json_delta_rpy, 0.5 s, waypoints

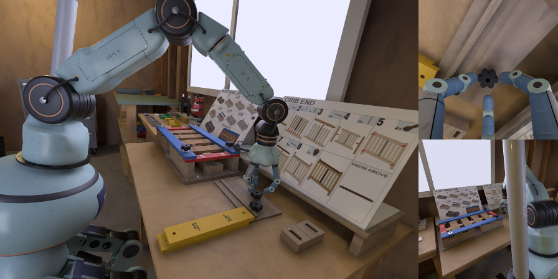R 491 -235 33, 0 0 -100, 100 8 0, 40, tips 0 -28 146, 25 14 146, -24 14 146. Base. Camera 81 -641 340, 45 85 -28, 89 -45 8

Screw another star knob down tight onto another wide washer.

{"arm": {"position": {"x": -0.1, "y": -0.2, "z": -20.0}, "rotation": {"roll": -0.1, "pitch": -0.2, "yaw": -0.4}, "thumb": {"thumb_x": 0.0, "thumb_y": 0.3, "thumb_z": 0.0}, "index": {"index_x": 0.1, "index_y": 0.1, "index_z": 0.0}, "middle": {"middle_x": 0.2, "middle_y": 0.0, "middle_z": 0.0}}, "base": {"forward": 0.2, "left": 0.0, "turn_left": 0.0}}
